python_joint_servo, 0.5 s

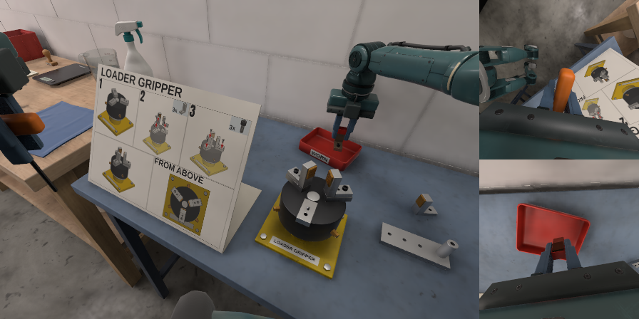R joints 100 39 -116 51 108 -80 36, 595 -385 77, 0 0 -100, -46 -89 0, 22. L joints 136 50 -112 110 122 -94 143, 386 217 272, 0 -1 -100, 100 -3 0, 18. Torso joints 380. Base. Head -10 41. Camera 112 -14 456, 74 -13 -66, -17 -99 0
right.servo_j([1.743, 0.686, -2.018, 0.896, 1.887, -1.396, 0.635])
right.gripper.move(0.022)
left.servo_j([2.380, 0.876, -1.956, 1.915, 2.131, -1.644, 2.504])
left.gripper.move(0.018)
torso.move(0.380)
base.move(0.000, 0.000, 0.000)
head.move(-0.168, 0.722)

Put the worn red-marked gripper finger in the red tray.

right.servo_j([1.668, 0.678, -2.011, 0.881, 1.875, -1.330, 0.632])
right.gripper.move(0.000)
left.servo_j([2.381, 0.876, -1.955, 1.914, 2.132, -1.645, 2.504])
left.gripper.move(0.000)
head.move(-0.167, 0.721)
